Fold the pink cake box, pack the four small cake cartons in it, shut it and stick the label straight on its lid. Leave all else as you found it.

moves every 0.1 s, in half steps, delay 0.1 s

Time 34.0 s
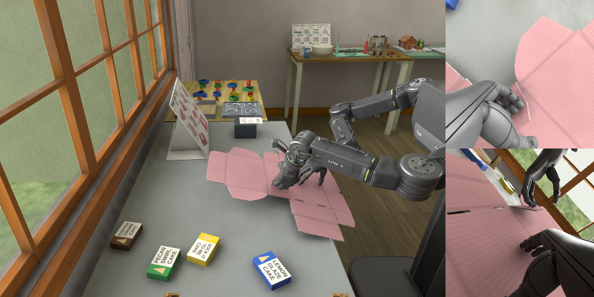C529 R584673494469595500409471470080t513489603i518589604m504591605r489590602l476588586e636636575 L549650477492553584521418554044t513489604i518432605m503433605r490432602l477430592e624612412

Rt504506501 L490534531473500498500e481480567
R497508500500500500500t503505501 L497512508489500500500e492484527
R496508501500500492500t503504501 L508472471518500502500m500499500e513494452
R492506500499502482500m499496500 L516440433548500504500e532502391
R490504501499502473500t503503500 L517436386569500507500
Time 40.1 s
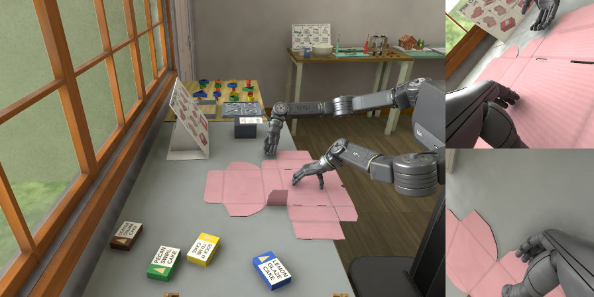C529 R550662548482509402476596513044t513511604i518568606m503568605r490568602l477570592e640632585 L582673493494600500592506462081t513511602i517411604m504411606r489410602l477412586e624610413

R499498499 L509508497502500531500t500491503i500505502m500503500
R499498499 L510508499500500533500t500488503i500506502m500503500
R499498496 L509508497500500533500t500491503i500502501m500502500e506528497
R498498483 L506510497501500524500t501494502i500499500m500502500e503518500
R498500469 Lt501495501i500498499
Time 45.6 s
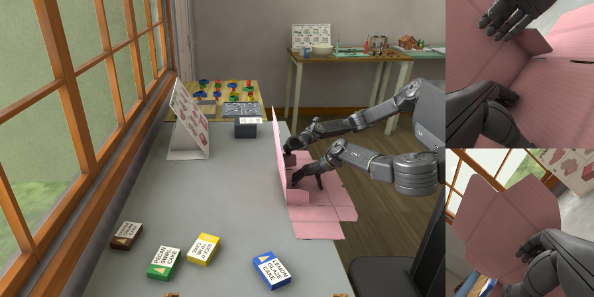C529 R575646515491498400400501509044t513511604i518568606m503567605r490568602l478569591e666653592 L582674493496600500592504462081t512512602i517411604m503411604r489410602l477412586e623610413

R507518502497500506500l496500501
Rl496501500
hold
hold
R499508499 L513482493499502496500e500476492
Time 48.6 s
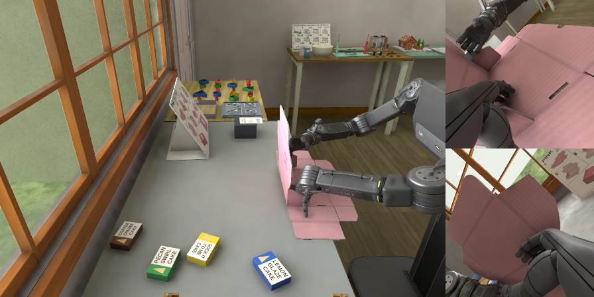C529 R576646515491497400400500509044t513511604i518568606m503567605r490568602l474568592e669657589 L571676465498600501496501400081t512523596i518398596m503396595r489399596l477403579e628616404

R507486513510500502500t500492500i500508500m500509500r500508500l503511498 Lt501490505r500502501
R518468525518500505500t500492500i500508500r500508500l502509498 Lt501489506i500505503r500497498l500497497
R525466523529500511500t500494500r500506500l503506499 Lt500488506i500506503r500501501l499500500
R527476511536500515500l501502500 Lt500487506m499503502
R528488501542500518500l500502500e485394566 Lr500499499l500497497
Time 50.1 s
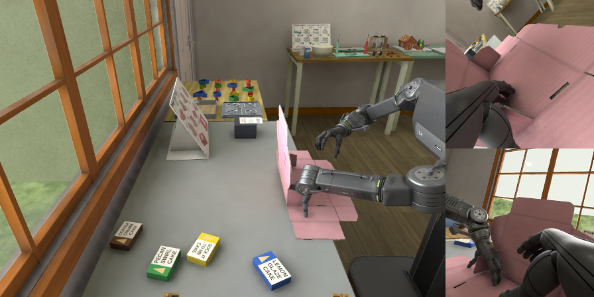C529 R603644502464566435421441484061t512502605i518576606m503576605r489577602l477575592e672649599 L571676465498600501496501400081t513523596i518399597m504396595r490400597l477404580e628616404

R575542378508486567500
R562564412496498572500 Lt500493503i500503501m499502501
R551590447486506576500 Lr500504503l500502502
R546618476483512576500e754556268
R543632490484516570500e696514265 Lt500491504i500504502
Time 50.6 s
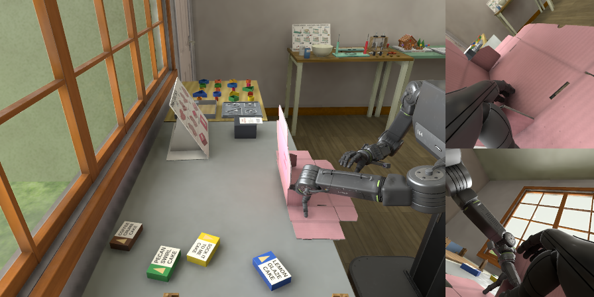C529 R616655482437539433463409482061t512502605i518576606m503576605r490577602l477575592e696673572 L571676465498600501496501400081t513523596i518398596m504396595r489399596l477403579e628616404

R520604501484516550500e595494332 Lt500488505i500506503m500503502
R489558505e511498415 Lr500498498l500497497
R460520507 Lt501489505r500503501l500501500
R450502505500502500500
R460482502507500490500 Li500505503
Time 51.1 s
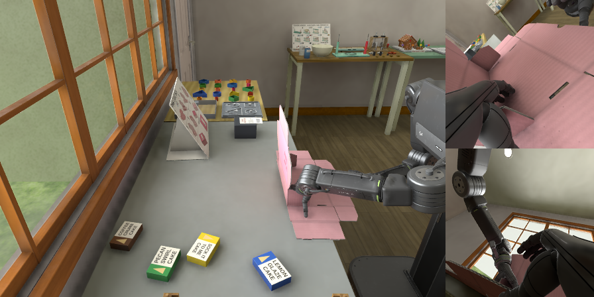C529 R616670481424513436490401491061t512502605i518576606m503576605r490577602l477575592e718676540 L571676465498600501496500400081t513522596i518398596m504395595r489399596l477405581e628616404

R473462498519500479500 Lt500490505
R478444494526500470500
R472434493529502464500 Lt500491505m500503502
R462436500524506470500 Lt500491504i500504502m500502502
R453440506516508479500t499506501 Lt500492504
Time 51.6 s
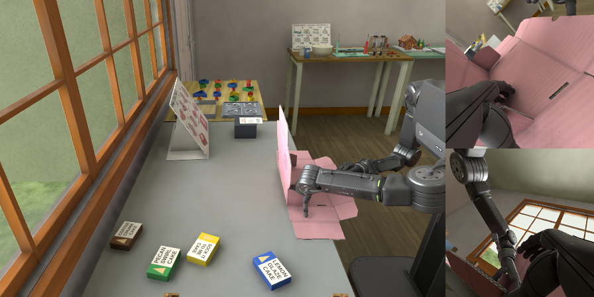C529 R610661480429536440473407476066t513497604i518576606m503576605r490577602l477575592e707677554 L571676465498600501496501400081t513523596i518399597m504395595r489400596l477408582e628616404

R443450509509510489500t499507501 L501526499t500493503i500503502r500498498l499493494
R435458509506510492500t497509501 Lt500494503
R426472512504514493500t496511501 Li500503501r500503502l500499499
R423486514504518493500t494512501 Lt500495502
R426502517504522496500t493512500 Lt500496502i500503501
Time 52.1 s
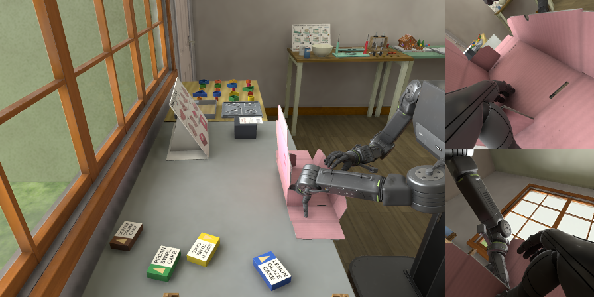C529 R598652481428546448462411474066t517498604i518576606m503576605r490577602l477575592e684674567 L571676465498600500496500400081t513523596i518398596m504395595r489399596l477404580e628616404

R431512518504524496500t492512500 Lt499495503
R447528514503520497500t491511500 Lt499492504i500504502m500503502
R462540509503514497500t492508500 Lt500490505i500505503
R477538505t493504499 Lt500490504
Rt494499499 Lt500492504i500504502r501497498l499494495
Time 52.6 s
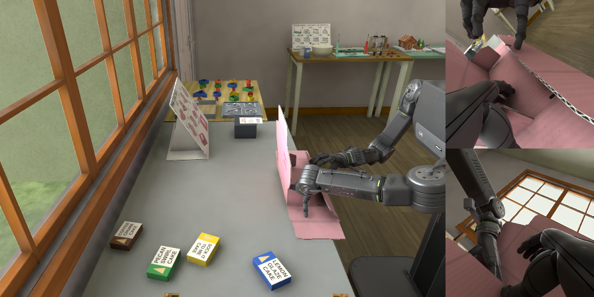C529 R587656484423549460456413477052t512511605i518576606m503576605r490577602l477575591e680675559 L571676465498600501497501400081t513523596i518399597m504395595r489400597l477407582e628616404

Rt495495500 Lt500493503i500503502
Rt496492500 Lm500502502r500503501l499499499
Rt496490500 Lt499495503r500504502
Rt497488500 Lt499495502i500503501
Rt497487499 Lt500496502m500502501
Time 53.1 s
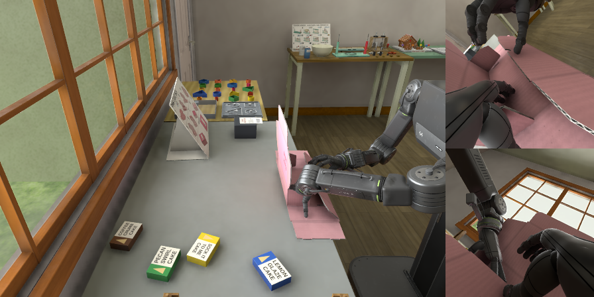C529 R586657484423550460456413477052t511512604i518576606m503576605r490577602l477576591e681675558 L571676465498600501496501400081t513523596i518398597m503395595r489400597l476405580e628616404

R496506501t498486499 Lt500496502i500502501
R499504501t499486499i500499500m500499500r500499500l500501500 Lt500494503i500503502
R524486497499492501500t499480498i500505500m500505500r500505500l499506498e499496525 Lt500492504i500504502m500503502
R558464489498482504500t500474495i500508500m500511500r500510500l500507497e501488551 Lt500493503r500497498l500496496
R592462496490474504500t501474492i500512499m500513500r500510500l500509496e530490562 Lr500502501l501500500
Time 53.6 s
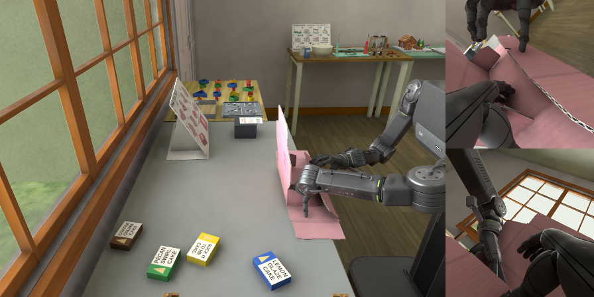C529 R589656484423549459457413477068t510498604i518578606m503578605r489579603l477579590e681675559 L571676465498600501496501400081t513523596i518398596m503395595r489400597l476405580e628616404

R611478511483474502500t501482492r500507500 Lm500502502
R616506542469482493500t502496498i500505499r500505500l499505497
R609524573457490486500t501508504
R600538595450496476500t501512506
R591546606449500469500
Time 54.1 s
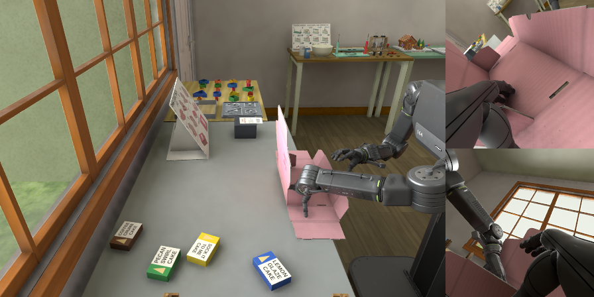C529 R612654491432541440456411488080t512482600i518589604m503589605r489590603l477585587e700675569 L571676465498600501496501400081t513523596i518399596m504395595r489400597l477405581e628616404

R568558611458502452500t501505502
R540568613468502434500
R516576614477500420500
R503576615482500413500
R495558609492498412500
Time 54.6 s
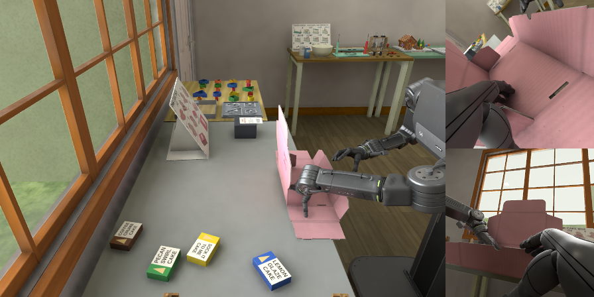C529 R624667514451550429423437510080t513489603i518588604m503589605r489590603l477585587e725663582 L571676465498600501496501400081t513522596i518399596m503395595r489400597l477405581e628616404

R488532599503496415500
R479500583517494418500
R474478571528492425500
R478474553526494446500
R490482534518498469500
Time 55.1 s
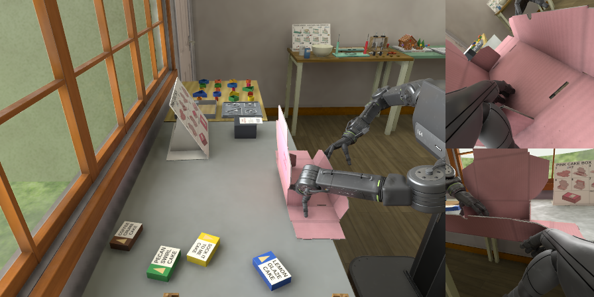C529 R622671533491573432400491504080t513489603i518588604m503589605r489590603l477585587e701631615 L571676465498600501496501400081t513523596i518399596m504395595r490400597l477405581e628616404

R498494513
hold
hold
R469498510500498500500t500506501i500498500m500498500r500498500l500498501
R444494522t500510501i500495501m500493500r500492500l500495503
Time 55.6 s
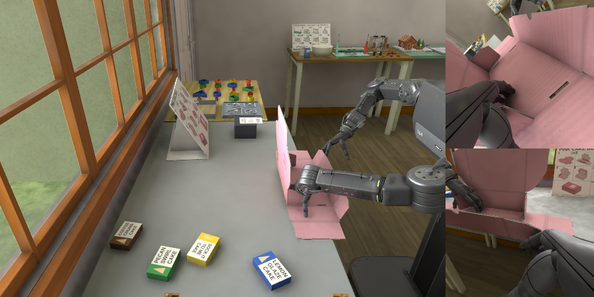C529 R622670536497577436400500504080t513489603i518588605m503589605r489590603l477585587e694621619 L571676465498600501496501400081t514523596i518399596m504395595r489400597l477405581e628616404

R436492522i500495501m500490500r500489500
R444494514t499506500i500498499m500495500r500495499
R455494504m500496500r500497499
R458494501500500500500r500498500
R459494497i500498499r500498500
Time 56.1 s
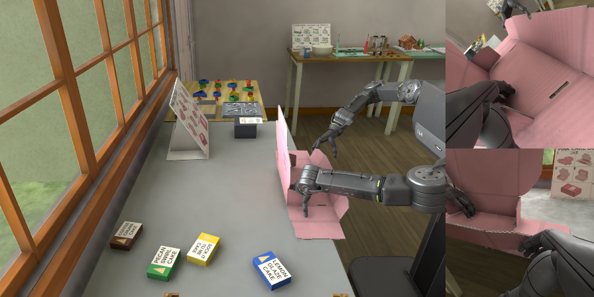C529 R611669539498577436400500503067t512500604i518581606m503580605r489581602l477580590e690624617 L571676465498600501496501400081t513523596i518399596m504395595r489400597l477405581e628616404

R458494493i500498500
R457492486i500498500
R456488476
R459482462
R463476449i501502500
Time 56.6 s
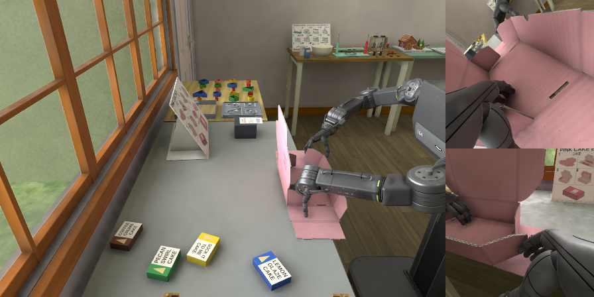C529 R602667537498577436400500503065t512500604i517576605m503579605r490579602l477580590e684631614 L571676465498600501496501400081t513523596i518399596m504395595r489400597l477405581e628616404

R478472438i501503500
R491470432e454536466
R501480431
R502494435i501502500
R502504449
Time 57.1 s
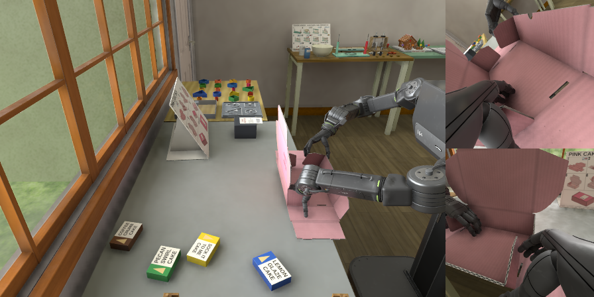C529 R599661524498577436400500503066t512500604i517579605m503579605r489579602l477580590e674640607 L571676465498600501496501400081t514523596i518399596m504395595r490400597l477405581e628616404

R500508465
R498508480
hold
Ri500500499
hold
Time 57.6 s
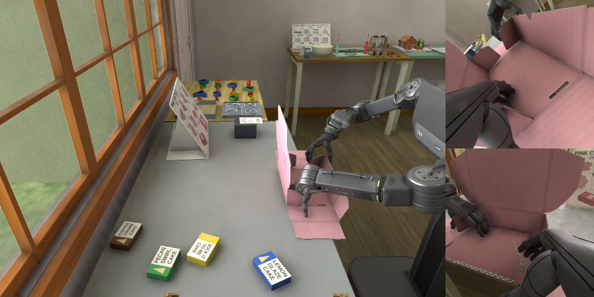C529 R599662518498577436400500503066t512500604i518579606m503579605r489579602l477580590e671645602 L571676465498600501496501400081t514523596i518399596m504395595r490400597l477405581e628616404

hold
R499500499
hold
Rt503515501i500500501m500488500r500487500l498496501
Rt503524501m500490501r499488501l497487504
Rt503525500i500497501m499487499r498486499l498487503
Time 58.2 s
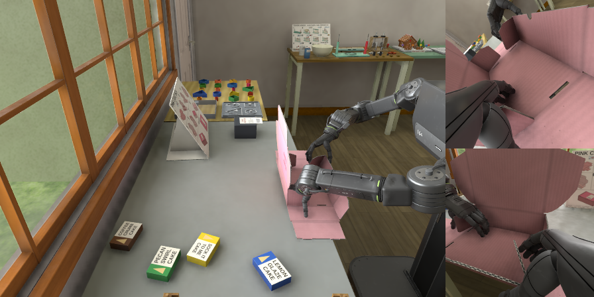C529 R599662518498577436400500503057t513507605i517579605m503573605r489573602l476577591e671645602 L571676465498600501496501400081t514523596i518399596m504395595r490400597l477405581e628616404

Rt502524498i500487501m500488498r499486498l498487502
Rt502527494m500487497r500487497l500487501
Rt502526492m501487496r501489498l500487500
Rt501526490i500494499m501487495r501490498l502488499
Rt501525488m501488495r501490498l504489498
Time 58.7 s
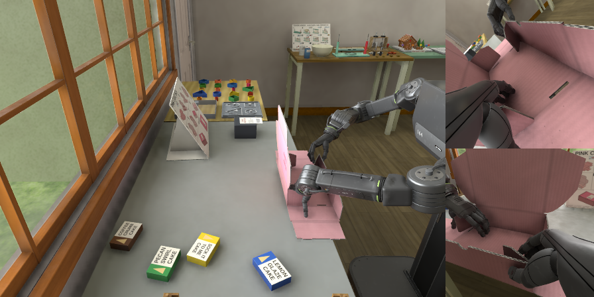C529 R599662517498577436400500503012t516538602i517567606m503559604r489554600l474556594e671645602 L571676465498600501496501400081t514523596i518399596m504395595r490400597l477405581e628616404

Rt501524487m500489496r501490497l504491498
R497500503t500520488m500490496r501490496l503493497
hold
hold
R497500503t498499500m500495498r501495498
R494494505t501500500m500499500r501500500l499502501
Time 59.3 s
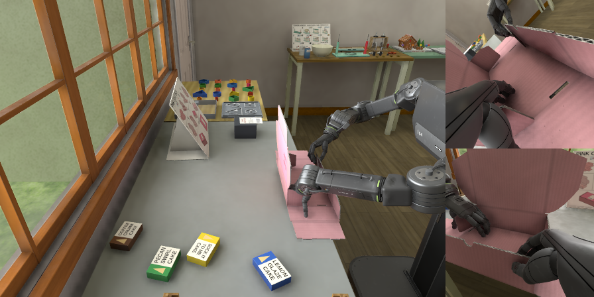C529 R599662517498576436400499502004t515544601i517564605m503556603r488553600l479544590e671645602 L571676465498600501496501400081t514523596i518399596m504395595r490400597l477405581e628616404

R491464508t500499500i500501500m500501500r500501500l499503502
R488434519i500502500m500503500r500503500l499504501
R491424544t500501499i500503500m500502500l500504501
R498440573t501502498i500504500m500502499r500503500l500504500
R505472599t500486501i500508500m500509501r500509501l500511501
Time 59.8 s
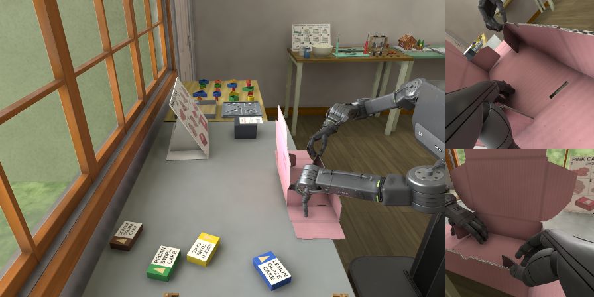C529 R598654520498577436400500503010t515539603i517566605m502558603r488555600l478548591e669641604 L571676465498600501496501400081t514523596i518399596m504395595r489400597l477405581e628616404

R509498615499500499500t499473503i500513500m501515502r500515502l499518501
R511518623490502493500t498468502i500516500m501519502r501517502l499521501
R512526621479504487500t498473501i500514499m501518501r501516501l499521498
R509530604464510476500t499483500m500510500l500513497
R507530581450514467500i500501500m500503500l501507497
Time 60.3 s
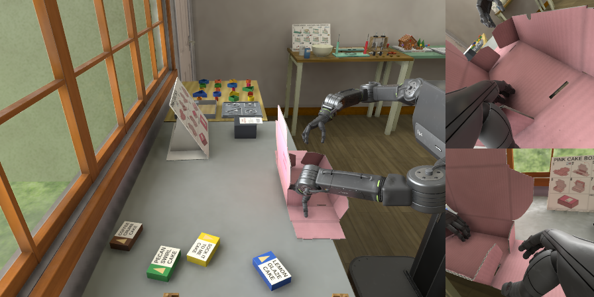C529 R600653544500573432400503503060t513509605i517584605m503578605r489574603l476572592e684623617 L571676465498600501497501400081t514523596i518399596m504395595r489400597l477405581e628616404

R506532565442518461500i500498501m500498500
R506532560439518458500i500496501m500496500l500501500 Li500503502
R506534560438518457500i500495500m500497500l500499501
R507534557436518458500i500498500l500499501
R505540555436518458500i500496500l500501500 Lt499494503
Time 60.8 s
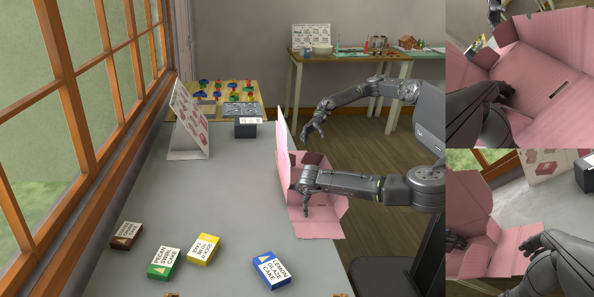C529 R602658559506539408406533508068t513500605i517582606m503579605r489579602l477579590e691618619 L571676465498600501496501400081t514523596i518398597m503395595r489400597l477405581e628616404

R505550553440516463500i500497500e515572478 Lt499495503
R505576534457512472500e507588469 Li500503501
R502596514475506482500e498588463
R500580497 Lt499496502i500502501r500500499l500497498
Lr500497498l499496496
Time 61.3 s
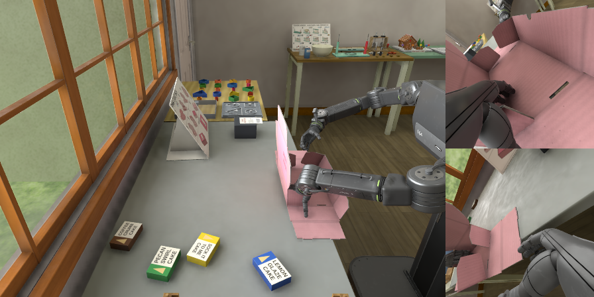C529 R604670569501501400417556500065t513500605i517578606m503579605r489579602l477579590e693634614 L571676465498600501497501400081t514523596i518399596m503395595r489400597l477405581e628616404

R499514496 Lt499495502
Ll500498498
hold
Lt499494503i500503502r500505503l501504504
hold
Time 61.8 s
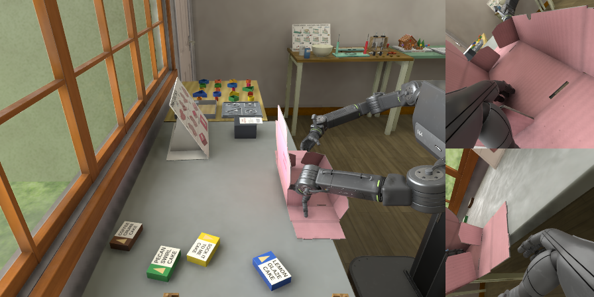C529 R604676569501500400418557499065t513500605i517578606m503579605r489579602l477579590e693637612 L571676465498600501497501400081t513523596i518398596m503395595r489398595l476401577e628616404

R496500498 Lt499492504i500504502
R494502500 Lm500502502l500501501
hold
hold
Lt499493504r500497498l500496496
hold
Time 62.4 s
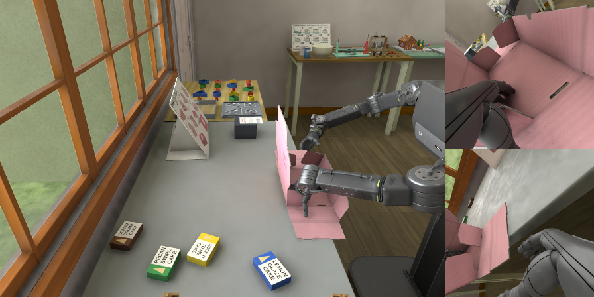C529 R603676569501500400418557499065t513500605i517578606m503579605r489579602l477579590e692638612 L571676466498600501497501400081t513523596i518399597m503396595r489400597l476405581e628616404

Lt499494503i500503502
R498500483 Lt499495502i500502501
R494500456 Lt499496502
R493486443504498507500
R496462449512496519500 Lm500501501
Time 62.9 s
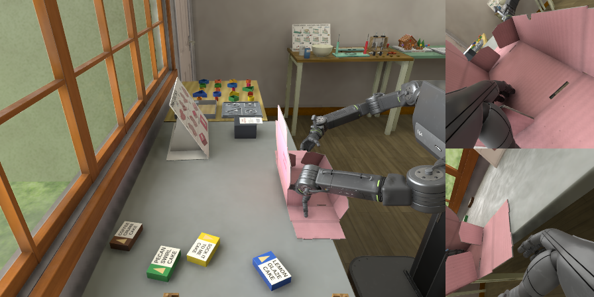C529 R603676565501500400418557499065t513500605i517578606m503579605r489579602l477579590e692638612 L571676466498600501497501400081t514523596i518399597m503395595r489397595l477403579e628616404

R500438462520494530500 Lt499494503i500503501m500502501r500505503l500502502
R504422472527492541500 Lt499493504i500503502
R504418469531488548500 Lt499492504i500504502m500502502r500502501l499499499
R504420463532486549500e506456519 Lt499490504i500505502m500503502r500498498l499496496
R503428456529484552500i501499500e500470511
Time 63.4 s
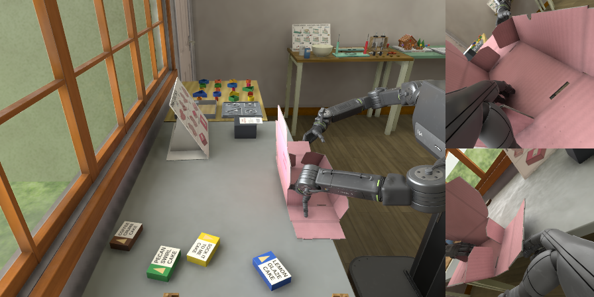C529 R603662557504518402406534502066t513500605i517580605m503579605r489579602l477579590e694632615 L571676466498600501497501400081t513524596i518399597m503396595r489400596l476405580e628616404

R500438450522482553500i501498500 Li500504502
R498450445517482556500
R495462442508482558500i501497500 Lt500490505i500505503r500504503l500502501
R495470439504484560500i501497500
R494476438501486559500
